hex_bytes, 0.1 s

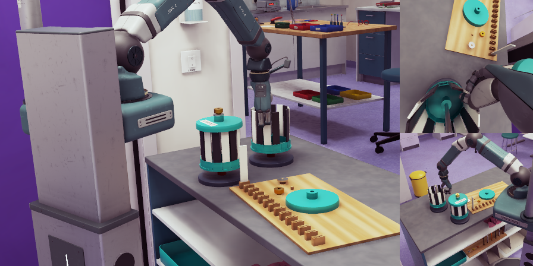R 190 468 1917, 15 80 58, -20 60 -78, 0, tips 17 47 121, 22 57 98, 5 60 104. Base. Camera 628, -2 25 97, 100 6 0

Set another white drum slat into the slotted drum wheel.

7FB8018007FA80480BFE8800800800800800800800800800800800800
